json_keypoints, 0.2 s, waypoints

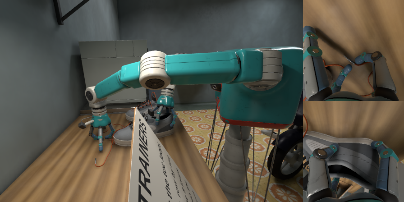R 370 195 55, 8 39 -92, -99 15 -3, 86, tips 0 -54 124, 60 0 123, 0 46 123, -58 0 124. L 614 322 -1, 0 1 -100, 85 52 0, 14, tips 0 14 111, 96 0 109, 0 -14 111, -96 0 109. Base. Camera 207 803 364, 31 -90 -30, -95 -32 -3
{"right": {"points": [360.0, 147.9, 165.3, 422.2, 186.9, 56.7, 317.6, 202.3, 53.8], "thumb": [0.0, -53.7, 123.7], "index": [59.8, 0.0, 123.2], "middle": [0.0, 45.6, 123.1], "ring": [-57.6, 0.0, 123.7]}, "left": {"points": [615.0, 320.3, 119.3, 629.1, 330.9, -0.6, 599.8, 312.8, -0.8], "thumb": [0.0, 13.9, 111.1], "index": [96.0, 0.0, 108.7], "middle": [0.0, -13.9, 111.1], "ring": [-96.2, 0.0, 108.6]}, "base": [0.0, 0.0, 0.000]}

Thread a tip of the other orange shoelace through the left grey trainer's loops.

{"right": {"points": [360.6, 147.5, 164.6, 414.9, 188.4, 55.8, 324.8, 201.4, 53.8], "thumb": [1.0, -21.6, 118.5], "index": [8.3, 3.0, 113.2], "middle": [12.0, 1.6, 106.1], "ring": [-22.6, 3.0, 120.7]}, "left": {"points": [621.0, 314.2, 119.0, 633.8, 328.1, -0.8, 607.9, 304.5, -1.2], "thumb": [0.0, 14.5, 111.7], "index": [96.4, 0.0, 108.2], "middle": [0.0, -14.3, 110.9], "ring": [-96.6, 0.0, 108.4]}, "base": [0.2, 0.0, 0.000]}
